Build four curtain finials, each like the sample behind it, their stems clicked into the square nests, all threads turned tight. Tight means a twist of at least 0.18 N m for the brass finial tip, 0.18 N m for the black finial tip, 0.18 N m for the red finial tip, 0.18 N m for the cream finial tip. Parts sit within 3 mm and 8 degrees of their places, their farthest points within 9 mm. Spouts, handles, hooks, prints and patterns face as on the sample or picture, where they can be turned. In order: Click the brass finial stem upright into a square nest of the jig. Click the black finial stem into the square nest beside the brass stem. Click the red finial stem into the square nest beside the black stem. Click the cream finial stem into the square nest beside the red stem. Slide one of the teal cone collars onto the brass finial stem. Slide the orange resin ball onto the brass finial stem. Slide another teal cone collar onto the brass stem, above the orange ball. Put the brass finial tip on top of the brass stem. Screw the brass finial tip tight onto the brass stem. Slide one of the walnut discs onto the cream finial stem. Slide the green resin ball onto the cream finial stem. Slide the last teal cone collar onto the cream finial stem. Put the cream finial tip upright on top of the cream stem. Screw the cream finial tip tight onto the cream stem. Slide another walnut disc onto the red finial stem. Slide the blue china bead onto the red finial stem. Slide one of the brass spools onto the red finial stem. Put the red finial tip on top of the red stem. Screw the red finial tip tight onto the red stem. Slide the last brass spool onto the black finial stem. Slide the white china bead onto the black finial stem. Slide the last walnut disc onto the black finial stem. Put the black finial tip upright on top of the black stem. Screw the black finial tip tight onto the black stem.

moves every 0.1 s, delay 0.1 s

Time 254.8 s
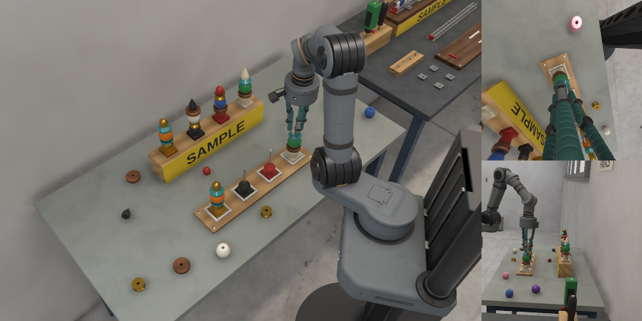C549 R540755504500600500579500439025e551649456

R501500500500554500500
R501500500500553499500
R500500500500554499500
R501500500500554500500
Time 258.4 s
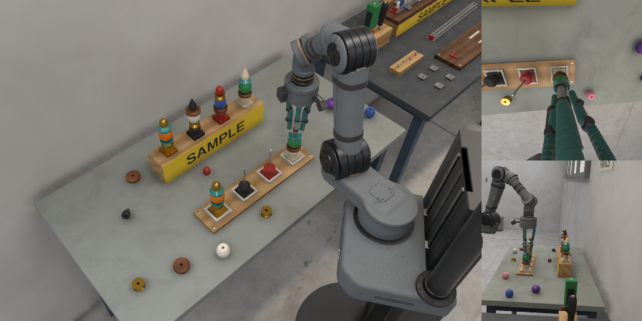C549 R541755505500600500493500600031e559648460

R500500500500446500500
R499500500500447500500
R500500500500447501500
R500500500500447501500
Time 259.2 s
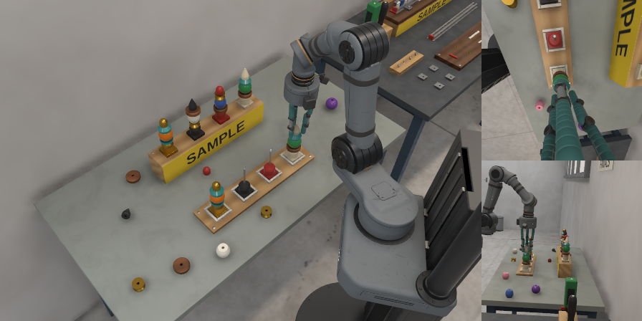C549 R541755505500600500402500520031e564647462

R500500500500500500500
hold
hold
R500500500500513500490
R500500500500526500500
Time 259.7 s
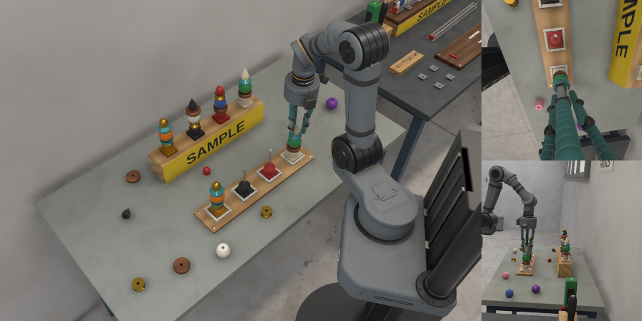C549 R541755505500600500404500527031e564647462

R499500500500539500500
R500500501500549500500
R500500501500553500500
R500500501500553500494
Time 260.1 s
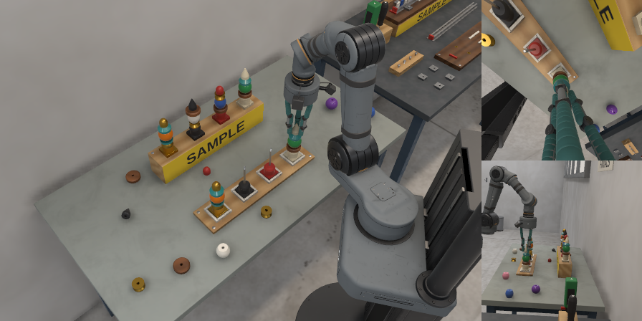C549 R540755504500600500442500582025e561647461

R500500501500553500500
R501500501500553499500
R501500501500553500500
R500500501500551500500
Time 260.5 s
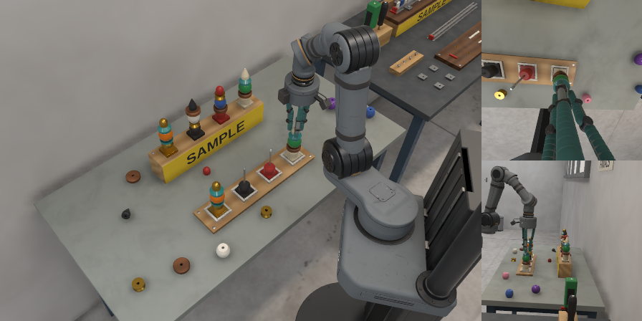C549 R540755504500600500520500598025e558648459

R500500500500539500500
R500500500500525500500
R500500501500519500500
R501500501500518500500
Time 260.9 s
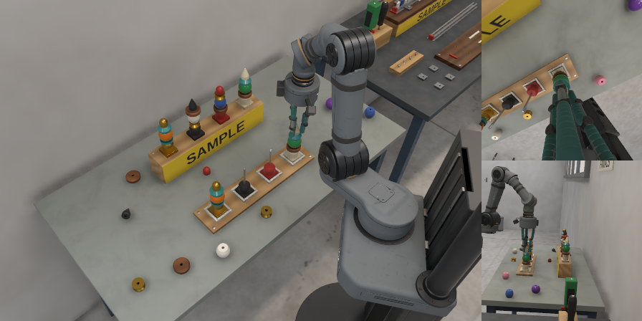C549 R541755504500600500561500579025e556648458

R500500501500517500500
R500500500500520500500
R500500500499533500500
R500500501499546500500
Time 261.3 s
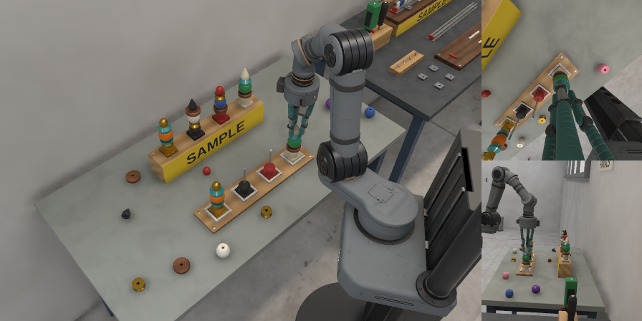C549 R541755504500600500585500552025e555648458

R500500501500552500500
R500500500500553499500
R500500500500553499500
R500500501500553500500
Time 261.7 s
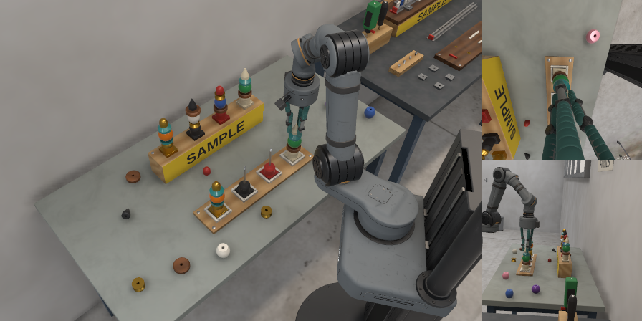C549 R541755504500600500597500475025e552649457

R500500501500553500500
R500500501500554500500
R500500501500554499500
R500500501500553499500
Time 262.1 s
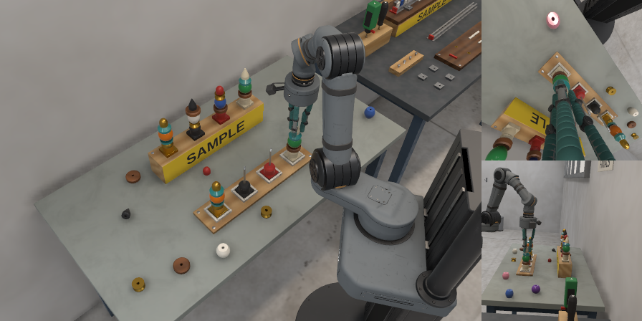C549 R541755504500600500548500412025e550650456

R500500501500553500500
R500500501500554500500
R500500501500554500500
R500500501500553499500
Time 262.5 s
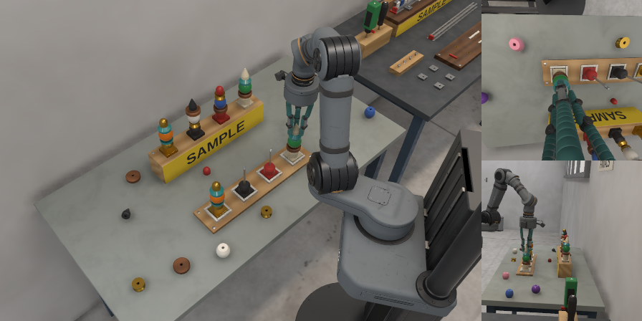C549 R541755504500600499469499405025e549650455

R500500501500553499500
R500500501500550499500
R501500501500532500500
hold
